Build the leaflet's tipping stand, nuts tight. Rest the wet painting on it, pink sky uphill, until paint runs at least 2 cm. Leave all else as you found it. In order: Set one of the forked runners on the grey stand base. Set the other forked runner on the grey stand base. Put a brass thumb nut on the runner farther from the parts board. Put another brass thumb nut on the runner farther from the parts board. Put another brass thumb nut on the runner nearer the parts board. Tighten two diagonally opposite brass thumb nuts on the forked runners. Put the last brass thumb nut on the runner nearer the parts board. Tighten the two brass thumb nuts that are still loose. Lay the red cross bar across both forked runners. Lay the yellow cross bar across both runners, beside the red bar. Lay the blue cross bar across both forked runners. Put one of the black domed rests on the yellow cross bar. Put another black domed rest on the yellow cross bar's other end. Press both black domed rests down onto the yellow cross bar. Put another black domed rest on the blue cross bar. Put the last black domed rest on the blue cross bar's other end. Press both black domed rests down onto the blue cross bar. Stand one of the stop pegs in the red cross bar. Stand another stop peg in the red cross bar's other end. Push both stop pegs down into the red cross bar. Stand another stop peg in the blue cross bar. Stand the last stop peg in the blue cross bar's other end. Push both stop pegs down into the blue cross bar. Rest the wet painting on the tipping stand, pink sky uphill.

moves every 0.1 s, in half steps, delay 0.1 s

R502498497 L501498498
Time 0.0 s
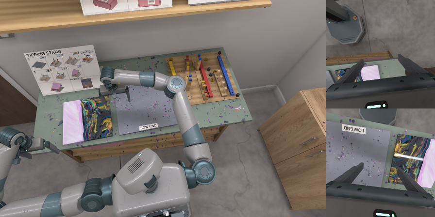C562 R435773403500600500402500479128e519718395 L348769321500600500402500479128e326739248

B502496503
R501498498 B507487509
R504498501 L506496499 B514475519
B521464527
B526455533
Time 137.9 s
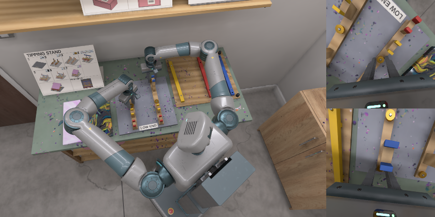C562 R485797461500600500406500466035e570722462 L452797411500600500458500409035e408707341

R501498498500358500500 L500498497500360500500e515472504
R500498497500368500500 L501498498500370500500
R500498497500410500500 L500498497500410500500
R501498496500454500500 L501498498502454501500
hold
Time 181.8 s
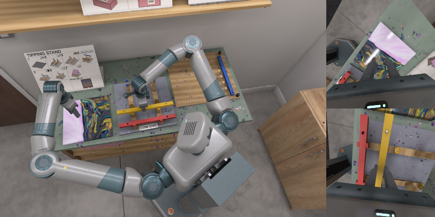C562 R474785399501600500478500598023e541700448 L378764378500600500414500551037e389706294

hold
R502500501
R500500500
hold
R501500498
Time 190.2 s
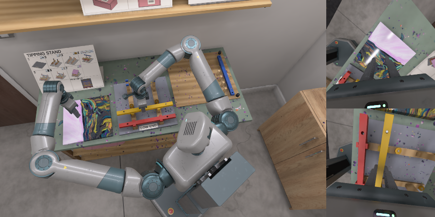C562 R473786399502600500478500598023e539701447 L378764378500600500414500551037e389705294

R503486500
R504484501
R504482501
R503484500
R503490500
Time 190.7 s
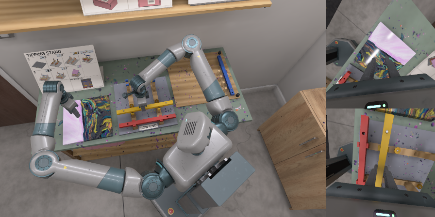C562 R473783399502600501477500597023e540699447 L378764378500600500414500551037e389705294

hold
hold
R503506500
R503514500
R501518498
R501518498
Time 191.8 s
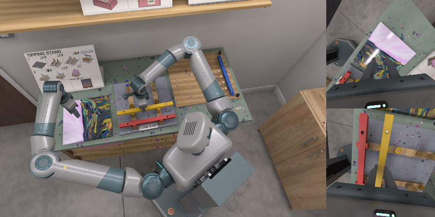C562 R473786399502600500478500598023e540701448 L378764378500600500414500551037e389705294

R497500498
R500500497
R502500497
R506502499
R504504501
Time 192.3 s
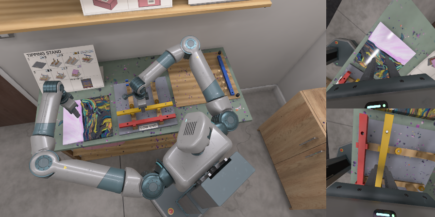C562 R473787399502600500478500598023e539701447 L378764378500600500414500551037e389705294

R504508501
R504508501
R506506502
R509504502
R502502501
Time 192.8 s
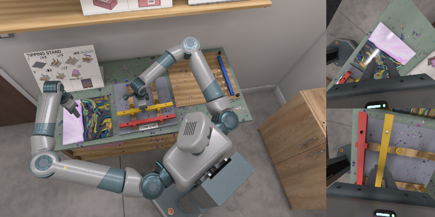C562 R473788399502600500478500597023e539702448 L378764378500600500414500551037e389705294

R494502498
R496504499500498500500
R500506500
R504506501
R504510501
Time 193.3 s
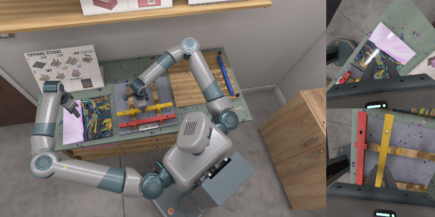C562 R473789399502600500478500597023e538703448 L378764378500600500414500551037e389705294

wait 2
R504504501
R504502501
R504498501
R504494501
R504490501
R504488501
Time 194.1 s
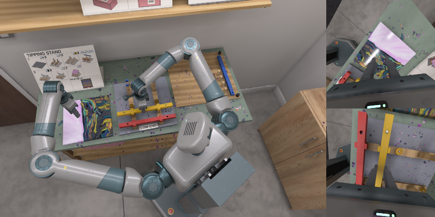C562 R473790399501600500478500597023e539703448 L378764378500600500414500551037e389706294

R503486500
R503486500
R503486500
R503486500
R503486500
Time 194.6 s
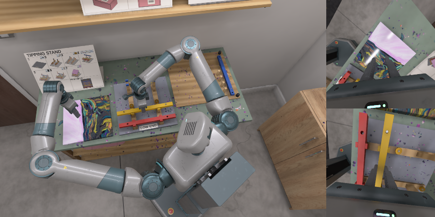C562 R473787399502600500478500597023e539702448 L378764378500600500414500551037e389705294

R503486500
R503486500
R503486500
R504482501e504490498
R504480501e505486496
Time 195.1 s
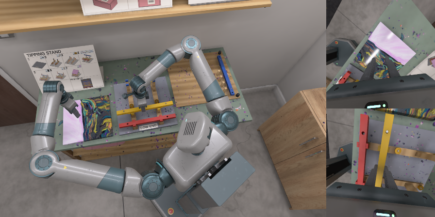C562 R473785399502600500477500597023e540701448 L378764378500600500414500551037e389705294

hold
hold
R503496500
hold
hold
R501504498
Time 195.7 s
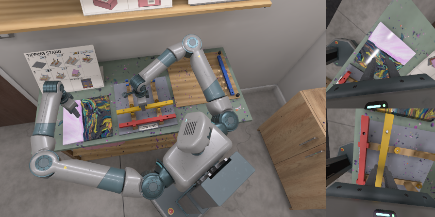C562 R473783399502600500477500597023e540699447 L378764378500600500414500551037e389706294

R501512498
R501518498499500502500
R503518500
R504512501
R506506502
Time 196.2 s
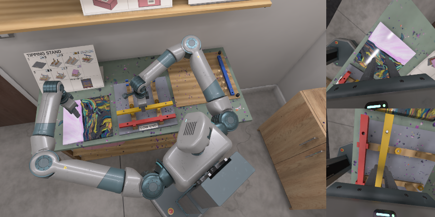C562 R473785399502600500477501597023e540700447 L378764378500600500414500551037e389706294

R503504502
R500504503
R499500502
R498500499
R500500497
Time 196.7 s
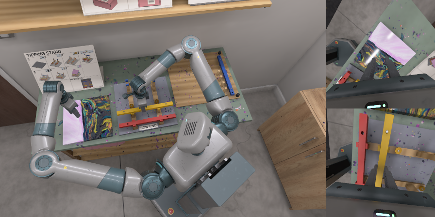C562 R473786399502600499478501598023e540701448 L378764378500600500414500551037e389706294

R504500498
R506502499
R504504501
R504508501
R504508501
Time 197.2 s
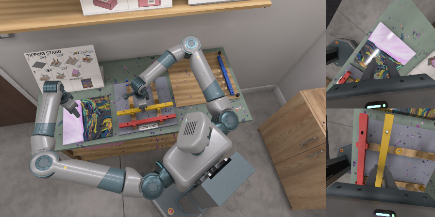C562 R473787399501600500478501597023e540701448 L378764378500600500414500551037e389706294

R506506502
R506504502
R500502500
R494502498
R496504499
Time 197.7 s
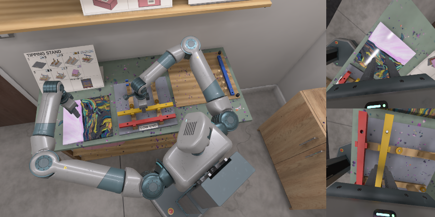C562 R473789399502600500478501597023e540703448 L378764378500600500414500551037e389706294

R502506501
R504508501
R504508501
R504508501
hold
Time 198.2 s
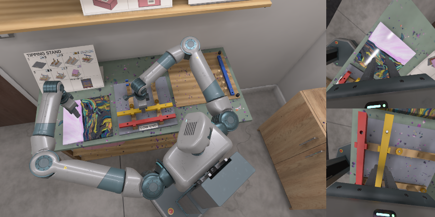C562 R473790399501600500478500597023e539703448 L379764378500600500414500551037e389706294

hold
R504508501500498497513
hold
hold
R503496500500500500500
R504488498
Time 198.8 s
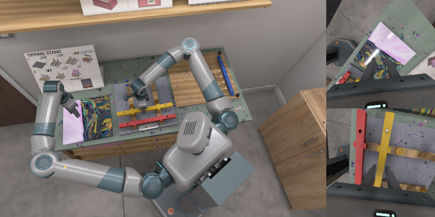C562 R473791399502600500477501597036e539704448 L378764378500600500414500551037e389706294

R503478500
R503464500
R503452500
R512452504500498500500
R527458514500492500500
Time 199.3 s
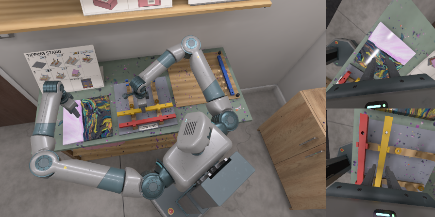C562 R473785399502600500477501597036e540701448 L378764378500600500414500551037e389706294

R555468527500484500500
R584476545500476500500e590496534
R606480556500470500500e615502541
R618482563499466502500e634508540
R624486565500464500500
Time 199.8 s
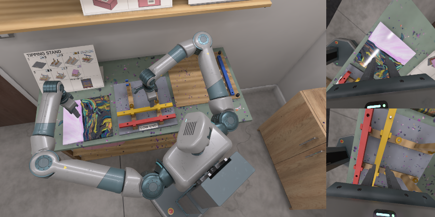C562 R488779407501600500463500593036e554699452 L378764378500600500414500551037e389705294

R627490565500464500500
R627492565500464500500
R626492566501464498500e651532513
R626494566501464498500e652534503
R626494566501464498500e652538493
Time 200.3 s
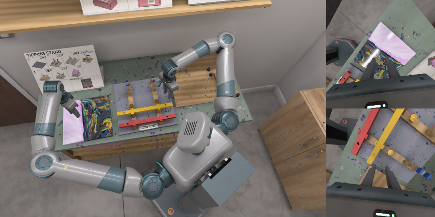C562 R514777421500600500439500579036e587704458 L379764378500600500414500551037e389706294

R627496565501464498500e653544484
R626498566500464497500e650550476
R626498566500464497500e644552467
R626498566501464498500e639556458
R626498566501464498500e632556450
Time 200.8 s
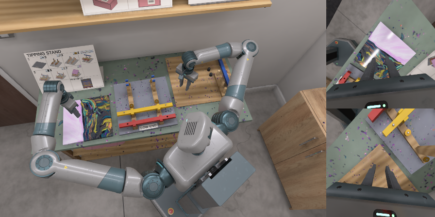C562 R541776436500600500420500560036e621713454 L379764378500600500414500551037e389706294

R626498566501464498500e621558444
R626498566501464498500e613554438
R624498565501464498500
R624500565501464498500
R626500566501464498500
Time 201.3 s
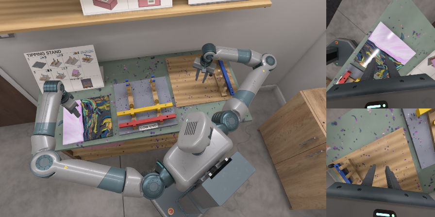C562 R568776450500600500407500537036e648726441 L379764378500600500414500551037e389706294

R626502566501464498500
R626504566501464498500
R624508565501464498500
R624510568501464498500
R623520567501464498500e537534452
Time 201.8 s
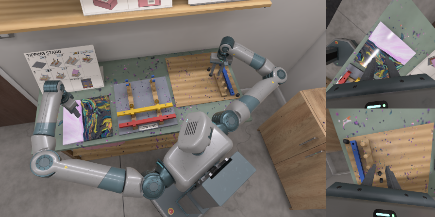C562 R594778464499600500401499510036e665737427 L379764378500600500414500551037e389706294

R620532564501466498500e529532459
R606550556501470498500
R586568546502476497500
R558574532502482497500
R532562517
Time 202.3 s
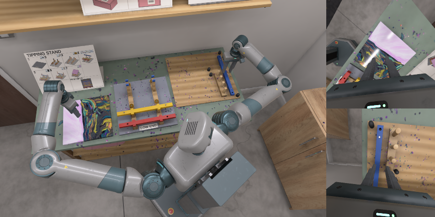C562 R617788476499600499401499488036e672743417 L379764378500600500414500551037e389705294

R514540508
R503520502
R500506500
hold
hold
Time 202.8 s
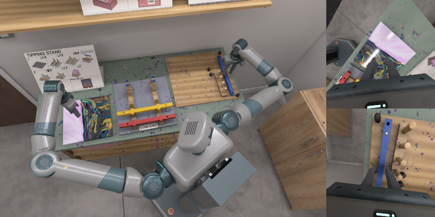C562 R620795478500600500401500485036e674744414 L379764378500600500414500551037e389705294

hold
hold
R498496496
R496496495
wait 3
R500504497
R500512497
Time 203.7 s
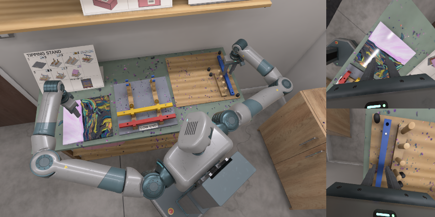C562 R619795477500600500401500485036e674744414 L379764378500600500414500551037e389705294

R498526496
R498536496
R500536497e502506497
R500528497e502506497
Re500506500
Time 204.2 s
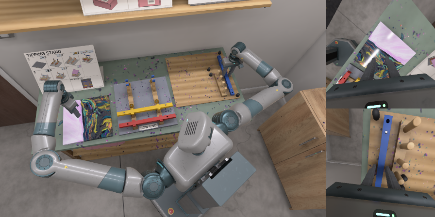C562 R619802477500600500401500485036e674745413 L379764378500600500414500551037e389706294

hold
hold
hold
R501498498500498500464
hold
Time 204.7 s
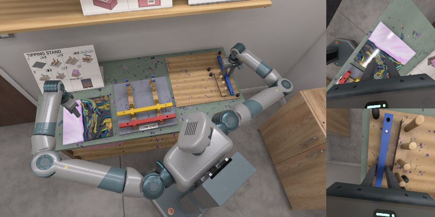C562 R619803477500600500401500485035e674745413 L379764378500600500414500551037e389706294

hold
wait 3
R500486497
R500470497
R498440499
R498416499
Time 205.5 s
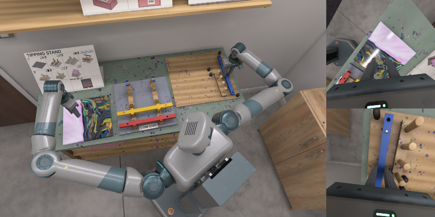C562 R619801477500600500401500484023e674745413 L379764378500600500414500551037e389706294

R498400499
R500398497
R501416496
R500438497
R500464497
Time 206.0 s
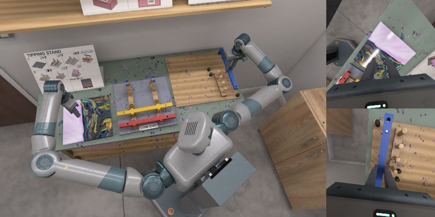C562 R619783477500600500401500484023e672743417 L379764378500600500414500551037e389706294

hold
hold
hold
R491490495502504501500
R479480491502506501500
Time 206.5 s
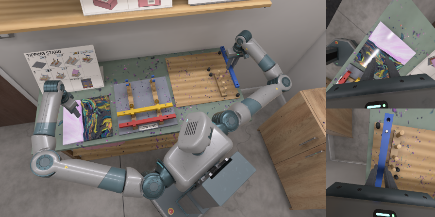C562 R619779477500600500401500484023e671742418 L379764378500600500414500551037e389706294

R453470486500514500500
R427466479500520500500
R400464473500528500500
R385466469500532500500
R374468466500534500500
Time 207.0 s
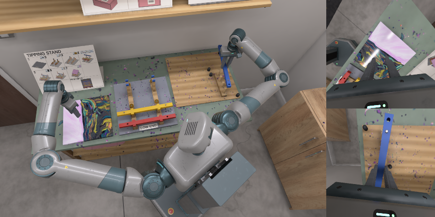C562 R606773474500600500400500498023e668738423 L379764378500600500414500551037e389706294

R373470465499534502500
R373472465499536502500e430450562
R373474465499536502500
R372474467500536500500
R371476464500536500500
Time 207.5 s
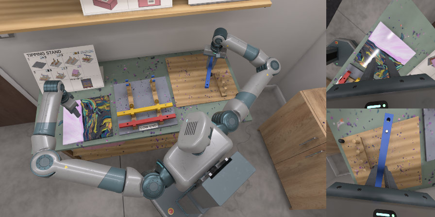C562 R578767468501600500403501524023e654729437 L379764378500600500414500551037e389706294

R370478466500536503500
R370480466500536503500
R372482467500536503500e397448549
R372484467499536502500e390446544
R372484467500536500500
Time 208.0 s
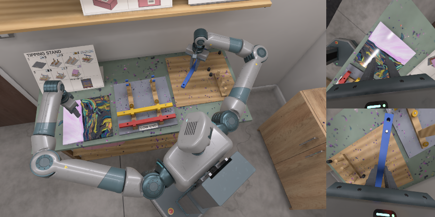C562 R550763461501600500413501549023e634718449 L379764378500600500414500551037e389706294

R371484464502536501500
R370486466502536501500
R372488467500536503500
R372488467500536503500e374460516
R373488465500536503500e373460508
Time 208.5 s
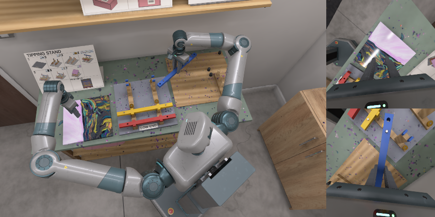C562 R522761455501600500429501571023e609708456 L379764378500600500414500551037e389706294

R373490465502536501500e372462502
R372492467502536501500e368470497
R372492467500536500500e368474492
R372494467499536502500e368478484
R372496467500536503500
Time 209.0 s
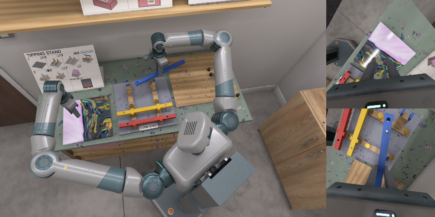C562 R494759448501600500451501587023e581700457 L379764378500600500414500551037e389705294

R374500466502536501500
R380504469502534501500
R394508471502530501500
R423514479500522503500
R454516487500514503500
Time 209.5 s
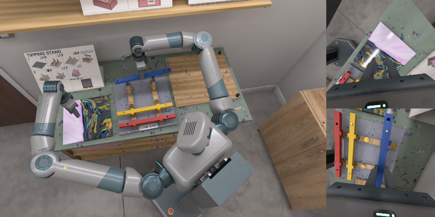C562 R468760442501600500474501597023e555697452 L378764378500600500414500551037e389706294

R479512494
R494504498
hold
hold
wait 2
R504498501
